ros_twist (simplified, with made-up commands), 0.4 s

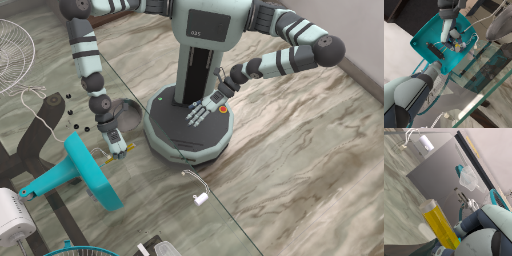R 572 -223 57, 15 2 -99, 76 63 13, 0, tips 14 35 103, 14 42 104, 5 39 52, -9 36 47. L 386 35 101, 23 -18 -96, -74 60 -29, 24, tips 47 -87 62, 23 -122 80, 4 -125 90, -15 -121 82. Camera 1059 -27 1133, -51 3 -86, -13 99 11

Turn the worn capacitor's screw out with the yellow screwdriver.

right_twist: {linear: {x: 0.005, y: 0.007, z: 0.002}, angular: {x: 0.51, y: -0.52, z: -0.08}}
right_gripper: {position: 0.000}
right_thumb: {thumb_x: 0.000, thumb_y: 0.000, thumb_z: 0.000}
right_index: {index_x: 0.000, index_y: 0.000, index_z: 0.000}
right_middle: {middle_x: 0.000, middle_y: 0.000, middle_z: 0.000}
right_ring: {ring_x: 0.000, ring_y: 0.000, ring_z: 0.000}
left_twist: {linear: {x: 0.000, y: 0.000, z: 0.000}, angular: {x: 0.00, y: 0.00, z: 0.00}}
left_gripper: {position: 0.025}
left_thumb: {thumb_x: 0.000, thumb_y: 0.000, thumb_z: 0.000}
left_index: {index_x: 0.000, index_y: 0.000, index_z: 0.000}
left_middle: {middle_x: 0.000, middle_y: -0.006, middle_z: -0.006}
left_ring: {ring_x: 0.000, ring_y: 0.000, ring_z: 0.000}
